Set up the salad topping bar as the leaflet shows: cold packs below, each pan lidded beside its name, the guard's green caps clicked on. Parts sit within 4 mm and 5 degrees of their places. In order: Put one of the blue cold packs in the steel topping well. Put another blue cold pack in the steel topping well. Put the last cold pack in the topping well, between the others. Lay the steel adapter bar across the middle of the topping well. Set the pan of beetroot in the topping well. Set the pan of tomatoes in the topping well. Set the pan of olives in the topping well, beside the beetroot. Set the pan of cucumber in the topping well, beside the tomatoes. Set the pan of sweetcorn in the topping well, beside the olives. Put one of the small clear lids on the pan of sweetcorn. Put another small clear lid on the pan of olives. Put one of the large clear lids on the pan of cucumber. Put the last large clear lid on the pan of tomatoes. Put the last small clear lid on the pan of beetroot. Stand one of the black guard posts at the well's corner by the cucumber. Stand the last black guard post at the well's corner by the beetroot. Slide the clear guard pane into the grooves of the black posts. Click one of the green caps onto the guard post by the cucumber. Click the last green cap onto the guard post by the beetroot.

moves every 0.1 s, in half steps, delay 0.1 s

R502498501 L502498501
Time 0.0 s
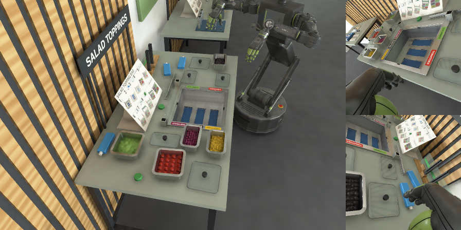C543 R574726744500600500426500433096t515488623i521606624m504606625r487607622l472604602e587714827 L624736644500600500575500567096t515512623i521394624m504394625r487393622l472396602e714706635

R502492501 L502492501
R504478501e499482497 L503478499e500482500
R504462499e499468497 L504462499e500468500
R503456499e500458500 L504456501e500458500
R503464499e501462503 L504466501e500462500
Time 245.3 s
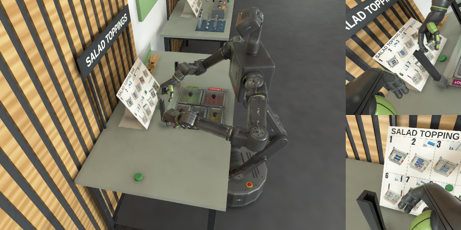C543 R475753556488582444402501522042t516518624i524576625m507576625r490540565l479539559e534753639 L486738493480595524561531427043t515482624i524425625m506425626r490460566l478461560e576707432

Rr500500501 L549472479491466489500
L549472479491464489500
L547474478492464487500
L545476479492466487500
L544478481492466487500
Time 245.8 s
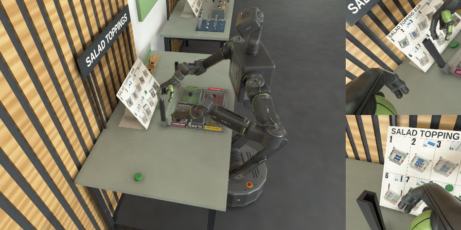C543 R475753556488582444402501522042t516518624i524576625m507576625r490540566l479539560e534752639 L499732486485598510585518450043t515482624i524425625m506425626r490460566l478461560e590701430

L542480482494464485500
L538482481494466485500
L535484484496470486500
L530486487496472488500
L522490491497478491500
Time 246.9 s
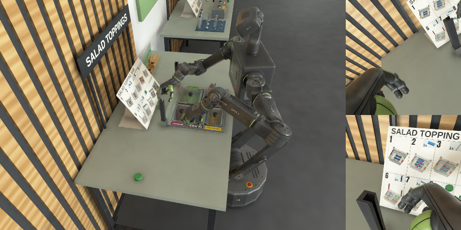C543 R475753556488582444402501522042t516518624i524576625m507576625r490540566l479539560e534752639 L512727479500600500599500487043t515482624i524425625m506425626r490460566l478461560e595699430

B497493506
B492481516
L506494508 B487468527
R508494513 B484456536
B481448542
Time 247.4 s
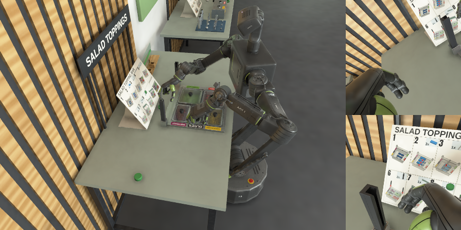C543 R479753558491582444401501516042t516519624i524576625m507576625r490540566l479539560e533753644 L521727483500600501600500492043t515482624i524425625m506425626r490460566l478461560e604699437

B479443546
B479444547
B481447544
B483455538
B487465530
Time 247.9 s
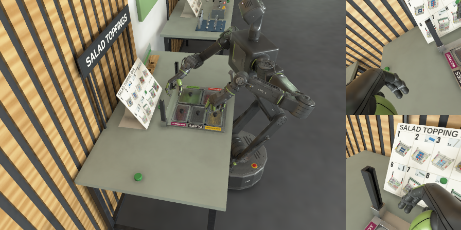C543 R491753569501582442400500500042t516519624i524576625m507576625r490540566l479539560e529752661 L545726502499600500600501509043t515482624i524425625m506425626r490460566l478461560e634699469

B492477519
B496490508
hold
hold
hold
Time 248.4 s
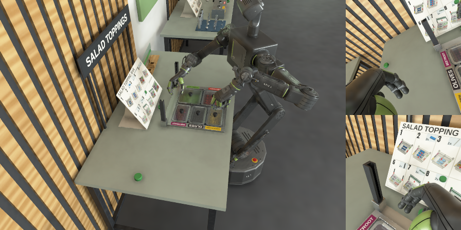C543 R494753572503582443400501495042t516519624i524576625m507576625r490540566l479539560e527752667 L550727507500600500599500514043t515482624i524425625m506425626r490460566l478461560e644699482

hold
hold
hold
hold
hold
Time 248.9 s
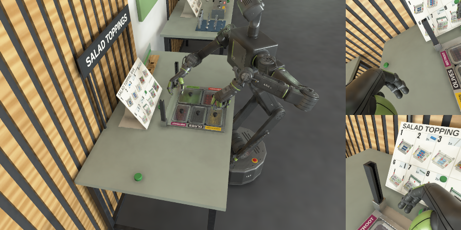C543 R494753572503582443400501495042t516519624i524576625m507576625r490540566l479539560e527752667 L550727507500600500599500514043t515482624i524425625m506425626r490460566l478461560e643699482

hold
R492492523
R483488545500502500500
R473484567500504500500
R467482580502504501500
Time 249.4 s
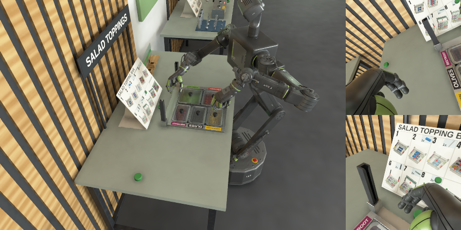C543 R491752577503582443400501496042t516519624i524575625m507576625r490540566l479539560e527752670 L550727507500600500599500514043t515482624i524425625m506425626r490460566l478461560e643699482

R461480590502504501500
R457480595500506500500e506478576
R457484597500506500500e510474577
R459484598502504501500
R458486600502504501500
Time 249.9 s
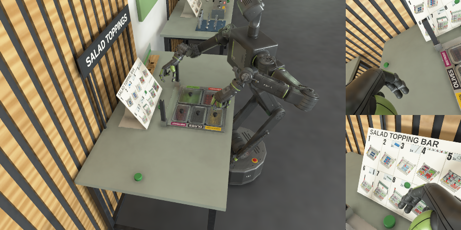C543 R479748602500583444400500501042t516519624i524575625m507576625r490540566l479539560e529747689 L550727507500600500599500514043t515482624i524425625m506425626r490460566l478461560e644699482

R456488599502504501500
R457490597500504500500
R457490597500504500500
R457490597502504501500
R457490597502504501500
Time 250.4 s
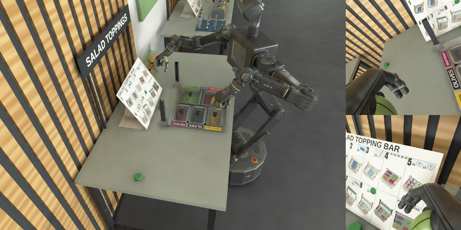C543 R467745628498583445400501504042t516519624i524575625m507576625r490540566l479539560e535740707 L550727507500600500599500514043t515482624i524425625m506425626r490460566l478461560e644699482

R458492600500504500500
R458494600500506500500
R457494597502506501500
R457494597502504501500
R457496597502504501500
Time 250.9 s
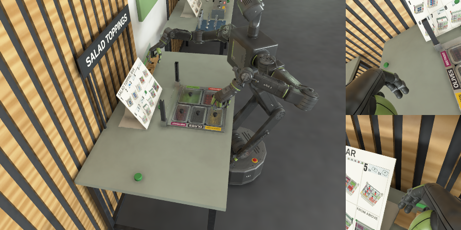C543 R454744654496584446400501508042t516519624i524575625m507576625r490540566l479539560e540734717 L550727507500600500599500514043t515482624i524425625m506425626r490460566l478461560e644699482

R459496598502506501500
R459498596
R459496596501504503500
R457500595501506503500
R457502595502506501500
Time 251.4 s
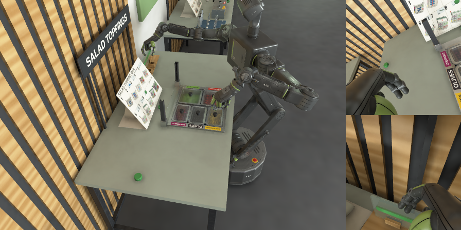C543 R442744681494584447401500512042t516519624i524575625m507576625r490540566l479539560e540729719 L550727507500600500599500514043t515482624i524425625m506425626r490460566l478461560e643699482

R462502587502506501500
R469502574502506501500
R477502556
R485502537502502501500
R494500519502502501500
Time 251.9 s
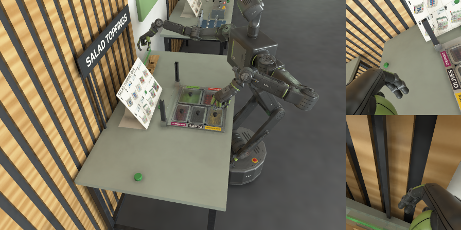C543 R432745701492585447401500516042t516519624i524575625m507576625r490540566l479539560e534725716 L550727507500600500599500514043t515482624i524425625m506425626r490460566l478461560e644699482

hold
hold
hold
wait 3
R503496499
hold
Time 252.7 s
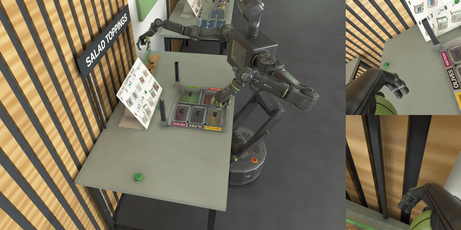C543 R432745702491585448401500516042t516519624i524575625m507576625r490540566l479539560e533724715 L550727507500600500599500514043t515482624i524425625m506425626r490460566l478461560e644699482

hold
R503518497t499505500i500495500m500496500
R504540495
R504556495m500496500
R503558499t500503500i500496500m500496500
R503548499t501508498i499496499m500496499r500500499l500500499
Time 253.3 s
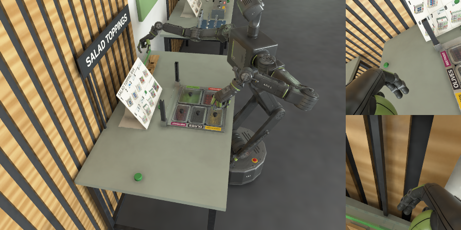C543 R432753701492585448401500516034t515523624i524571625m507572625r490540566l479539560e534728715 L550727507500600500599500514043t515482624i524425625m506425626r490460566l478461560e644699482

R503534499502500501500t500502500i500498500m500498500r499500500l501500500
R503516499t501511498i499495499m499495499r500500499l500500499
Rt500497501i500502501m500501501r500500501l500500501
Rt501508498i499496499m500496499r500500499l500500499
R502502501t499494501i500502501m500502501r500500501l500500501
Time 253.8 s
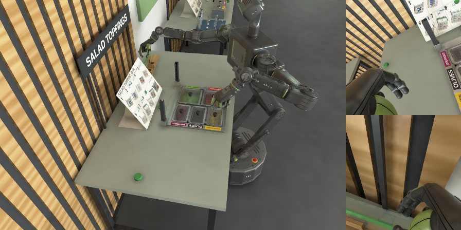C543 R432761701491586449401500516020t516531623i523566625m506566624r490540565l479539559e535731714 L550727507500600500599500514043t515482624i524425625m506425626r490460566l478461560e644699482

Rt499502501i500496501m500496501
Ri501498501m500497501
Ri501495500m500495500
Rt500505500i500493500m500494500
Rt500505500i500494500m500495500
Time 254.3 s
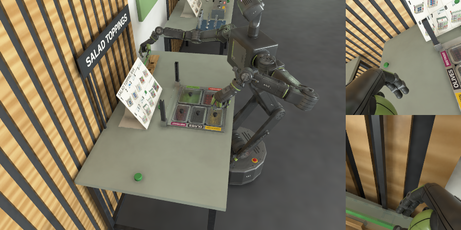C543 R432761701491586449401499516018t515531625i524564626m506563625r490540565l479539559e535731714 L550727507500600500599500514043t515482624i524425625m506425626r490460566l478461560e643699482

Rt500505500i500494500m500495500
Rt500505500m500494500
Rt500505500i500499500m500494500
Rt500505500m500494500
Rt500502499i500498499m500498499
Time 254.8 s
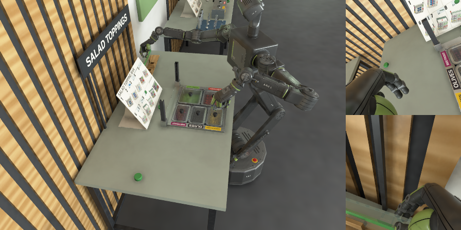C543 R432761701491586449401499516004t515538625i524557626m506556626r490540565l478539560e535731714 L550727507500600500599500514043t515482624i524425625m506425626r490460566l478461560e643699482

Rt501514495i498491497m499492496r500500499l500500499
Rt503526488i497485494m499486492r500500497l501500497
R503496499t505535481i496482492m498482489 L501496503500502500500
R503478499r500500497l501501497e499486508 L499492510500508500500
R503456499t504532484i496485494m497484491r500500497l501501497 L498486518500516500500
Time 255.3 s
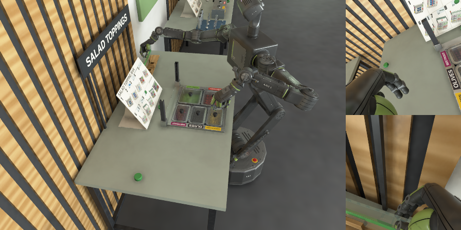C543 R432761701491586449401500516000t515540624i524554625m508554625r490540563l479539557e535731714 L550727507500600500599500513043t515482624i524425625m506425626r490460566l478461560e643699482

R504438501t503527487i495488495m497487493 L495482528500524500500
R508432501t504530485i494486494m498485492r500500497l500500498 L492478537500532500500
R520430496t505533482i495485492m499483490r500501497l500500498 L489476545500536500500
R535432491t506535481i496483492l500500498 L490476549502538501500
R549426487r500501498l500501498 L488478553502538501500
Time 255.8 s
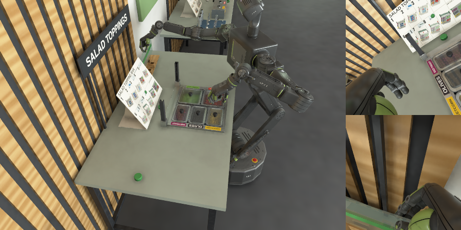C543 R433748701491586449401500516000t514540624i523554625m502553625r490540559l479540554e535725717 L548722516500600500599500489043t515482624i524425625m506425626r490460566l478461560e636700480

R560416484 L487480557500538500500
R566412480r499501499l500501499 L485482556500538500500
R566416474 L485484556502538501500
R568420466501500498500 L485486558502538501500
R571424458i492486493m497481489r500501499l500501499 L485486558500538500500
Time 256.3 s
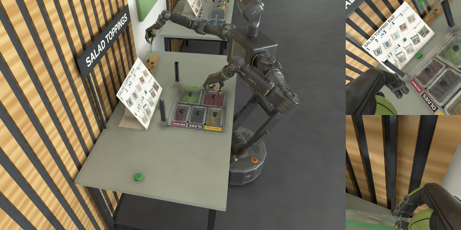C543 R448727696491586449401500517000t514540624i527551624m508555626r490541557l478541552e545719728 L543717531500600500589500454043t515482624i524425625m506425626r490460566l478461560e620701479

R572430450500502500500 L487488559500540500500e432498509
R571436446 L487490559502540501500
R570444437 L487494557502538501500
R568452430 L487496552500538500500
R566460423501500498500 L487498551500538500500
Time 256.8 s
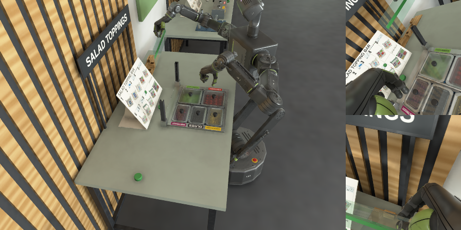C543 R467711683490586450402500519000t513540624i517554625m505554625r490542556l478542551e554709734 L539714548500600500566500425043t515482624i524425625m506425626r490460566l478461560e601701481

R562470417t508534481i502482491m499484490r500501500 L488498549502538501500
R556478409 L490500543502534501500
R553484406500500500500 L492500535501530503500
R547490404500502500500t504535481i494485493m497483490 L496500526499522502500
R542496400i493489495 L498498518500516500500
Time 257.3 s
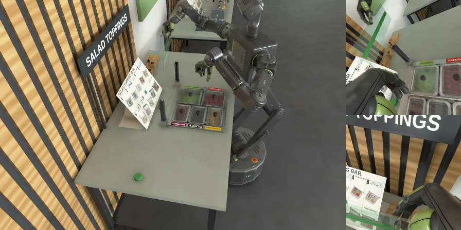C543 R481704663490586451402500519000t516539624i527551624m508554625r490543556l478542551e545712729 L535714560500600500540500409043t515482624i524425625m506425626r490460566l478461560e585703487

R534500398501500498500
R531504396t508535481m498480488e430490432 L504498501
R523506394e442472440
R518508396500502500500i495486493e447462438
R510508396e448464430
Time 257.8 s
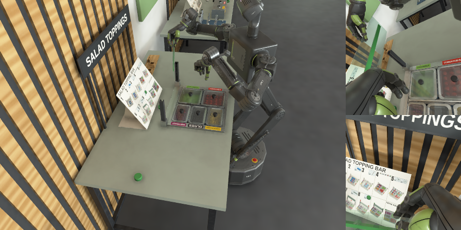C543 R490705633490587451402500520000t513540624i525552625m506555626r490543556l478542551e526711711 L534714563500600500531500405043t515482624i524425625m506425626r490460566l478461560e582703489

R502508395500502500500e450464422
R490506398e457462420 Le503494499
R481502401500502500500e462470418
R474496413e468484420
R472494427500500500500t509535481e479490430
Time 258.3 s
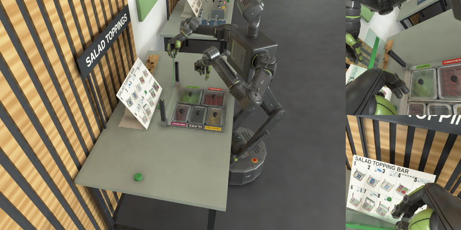C543 R489708605489587452403500522000t514540624i527551624m506555626r490543556l478542551e513701690 L534714563500600500531500405043t515482624i524425625m506425626r490460566l478461560e582702489

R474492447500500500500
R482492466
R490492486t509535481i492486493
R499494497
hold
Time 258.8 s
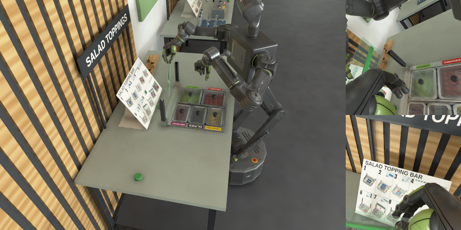C543 R483707591489588453403500523000t514540624i526551624m506555626r490543556l478542551e510699677 L535714562500600500531500405043t515482624i524425625m506425626r490460566l478461560e582702489

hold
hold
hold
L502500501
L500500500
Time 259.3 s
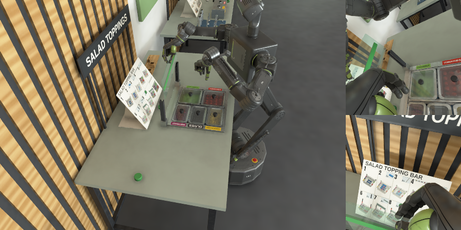C543 R483707591489587453403500523000t514540624i522554625m505554625r490543556l478542551e510699677 L535714563500600500531500405043t515482624i524425625m506425626r490460566l478461560e582702489

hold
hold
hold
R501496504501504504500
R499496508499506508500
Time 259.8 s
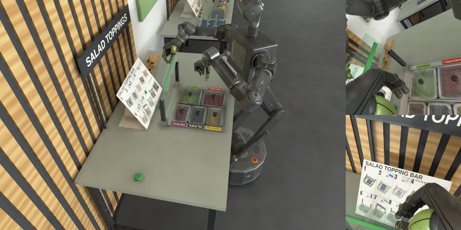C543 R483707591489587453403500523000t514540624i522554625m505554625r490543556l478542551e510699677 L534715562500600500531500405043t515482624i524425625m506425626r490460566l478461560e582702489

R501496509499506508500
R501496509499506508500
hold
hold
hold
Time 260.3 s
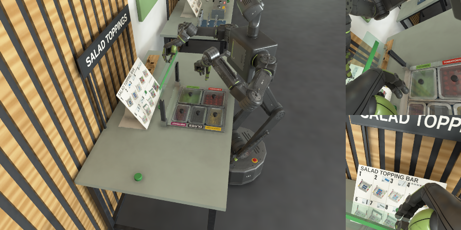C543 R482707593481586453404494527000t514540624i522554625m505553625r490543556l478542551e510699678 L534715562500600500531500405043t515482624i524425625m506425626r490460566l478461560e582702489

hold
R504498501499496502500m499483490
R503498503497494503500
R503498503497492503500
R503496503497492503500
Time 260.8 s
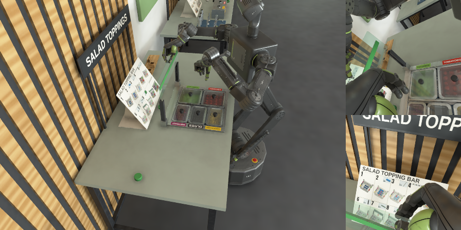C543 R482708593481585451403493525000t515540624i522554625m507553625r490543556l478542551e510700679 L534715562500600500531500405043t515482624i524425625m506425626r490460566l478461560e582702489

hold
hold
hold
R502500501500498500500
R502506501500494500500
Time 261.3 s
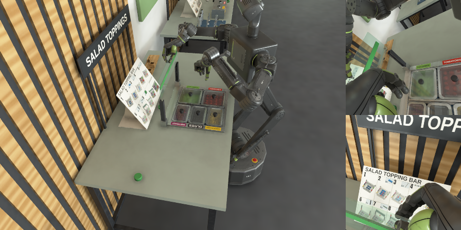C543 R482708593482585450403492522000t515540624i522554625m507553625r490543556l478542551e511701681 L534715562500600500531500405043t515482624i524425625m506425626r490460566l478461560e582702489

R503514503
R504516501
R501516496499500502500t506535481
R500512494
R503514499497500501500
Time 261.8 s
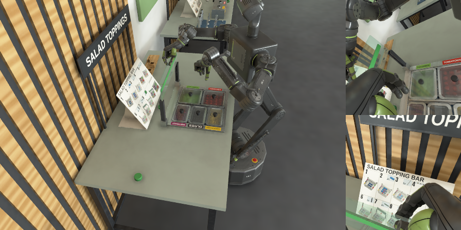C543 R482712592483585449402492519000t515540624i522554625m507553625r490543556l478542551e511704682 L534715562500600500531500405043t515482624i524425625m506425626r490460566l478461560e582702489

R504518506496500501500
R504520512496500501500
R504518512496500501500
R504512506
R503502503
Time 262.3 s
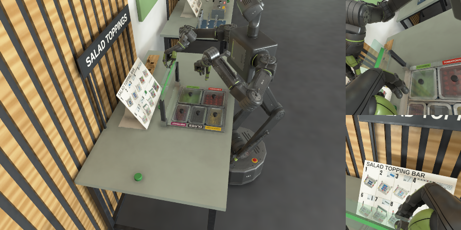C543 R483718593483583447402492519000t515540624i522554625m507553625r490543556l478542551e512708685 L534715563500600500531500405043t515482624i524425625m506425626r490460566l478461560e582702489

hold
hold
R502516501e502504507
R501536503
R503550503
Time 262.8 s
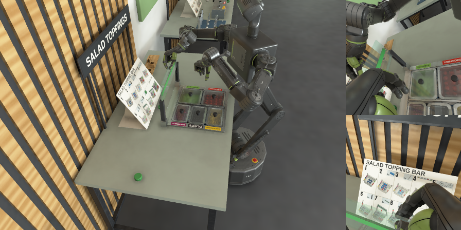C543 R482721593483583447402492519000t515540624i522554625m507553625r490543556l478542551e512709686 L534715562500600500531500405043t515482624i524425625m506425626r490460566l478461560e582702489

R504552501
R502554501
R501556503
R503556503e509528510 L504498501
R504552501e508524507
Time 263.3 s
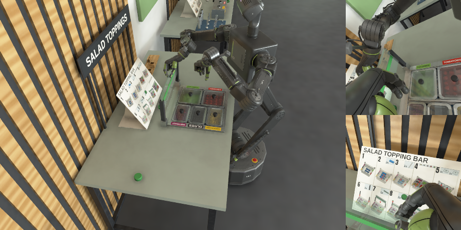C543 R483737593483583447402492519000t515540624i522554625m507553625r490543556l478542551e515718689 L534715562500600500531500405043t515482624i524425625m506425626r490460566l478461560e582702489

R502544501499502502500e507520504
R501536503
R501526503500500500500
R504520501
R504510501
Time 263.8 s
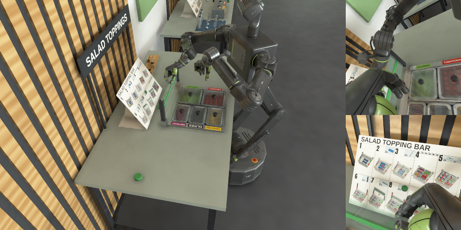C543 R483748593482583446402492520000t515540624i522554625m507553625r490543556l478542551e517723690 L534715562500600500531500405043t515482624i524425625m506425626r490460566l478461560e582702489

hold
hold
Rt505535482i498484493
R499502502t503527487i499488495m498487492 L502498501
Rt501510497i499496499m499495498 L504498493500492500500
R502498501t500499500i499501500m500501500 L508496482500484500500
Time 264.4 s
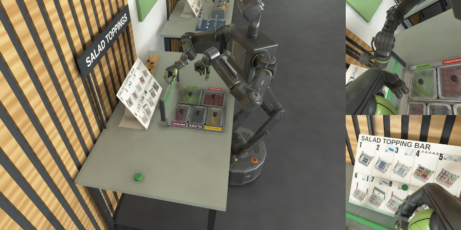C543 R483748593482582446402491520000t515540624i523554625m508553625r490543556l478542551e517724690 L534715562500600500531500405043t515482624i524425625m506425626r490460566l478461560e582702489

R503482499t499497500i499503500m499503500 L513496468500476500500
R503462499t499495500i499505500m500505500 L515498461500468500500
R502442501t500486499i500512499m501515499r500498503l500498504 L517498455500464500500
R498434499503496499500t500486500i500513500m499514500r500497504l500499503 L518498451500462500500
R486438497509486499500t500491500i501509500m499510500r500498506l501498506e487456494 L520500448500462500500
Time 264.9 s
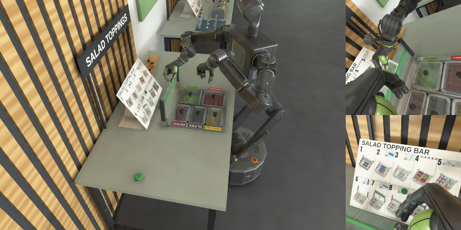C543 R482741593482582446402492520012t515533624i522560625m508559625r490543557l478542551e516721690 L537714554500600500554500416043t515482624i524425625m506425626r490460566l478461560e594702483

R475446494511478497500l500500503e489456494 L520504446498462499500
R465454492514472496500i501501500m499501500r500500503l500500503e491458490 L519506443498460499500
R463458492516470497500r500500502l500500502 L520506441500462500500
R466464495515474499500r500500502 L522508442500462500500
R472472495513478500500r500500502 L522510442498462499500
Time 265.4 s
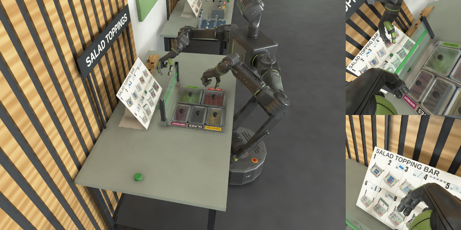C543 R475728591495589454400493499031t515524624i523569625m507570625r490540563l478540557e513710688 L542716538500600500580500440043t515482624i524425625m506425626r490460566l478461560e613701479

R480482496511482499500r500500502l501500501 L522512442498462499500
R488488498506488500500r500500502 L522514442500460500500
R493492502504494501500 L521516444499460502500
Rl500499501 L520518448497462501500
L519520449498462499500
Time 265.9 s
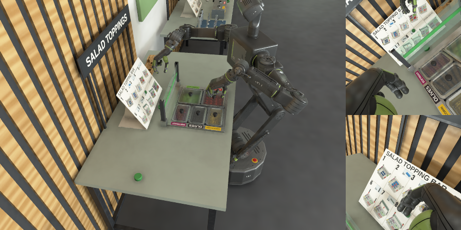C543 R470724590501593462402494484031t515524624i523569625m506570625r490540566l479540559e512706685 L547720522500600501597501474043t515482624i524425625m506425626r490460566l478461560e632700480

R501500503 L518522453498462499500
L514520458498466499500
L513518467500470500500
L511514474500476500500
L508508484500484500500
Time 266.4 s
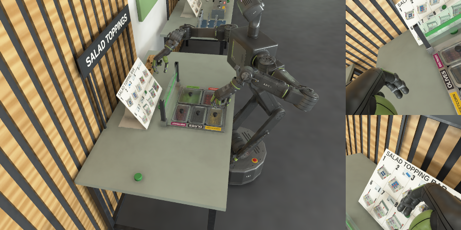C543 R470724590501593462402494484031t515524624i523569625m506570625r490540566l479539560e512706684 L551726510500600500600500504043t515482624i524425625m506425626r490460566l478461560e644698482

L504502493498492499500
hold
hold
hold
hold
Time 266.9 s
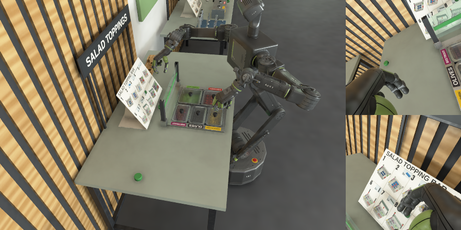C543 R470724590501593462401494484031t515524624i523569625m506570625r490540566l479539560e512706684 L552728506500600500599500514043t515482624i524425625m506425626r490460566l478461560e646698483

hold
R503498505 L501498504
hold
R501500504
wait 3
B501503500
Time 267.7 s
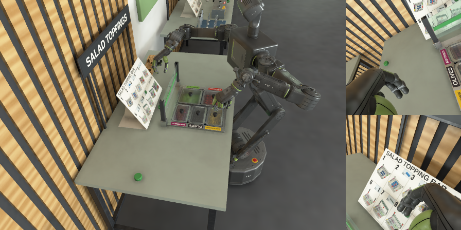C543 R470725591501593462402494484031t515524624i523569625m506570625r490540566l479539560e512706685 L552728507500600500599500514043t515482624i524425625m506425626r490460566l478461560e645698483

B503509500
L502498501 B506515500
B508521500
B510528500
B512534500
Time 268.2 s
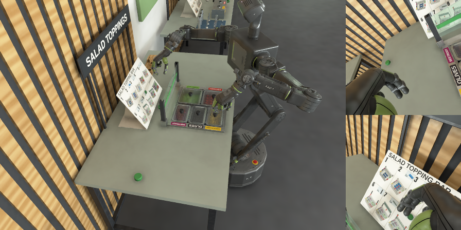C543 R470724585501592462401494484031t515524624i523569625m506570625r490540566l479539560e511706678 L552727501500600499599500514043t515482624i524425625m506425626r490460566l478461560e645698476

B515538500
B516543501
B518548501
B519552500
B520555500
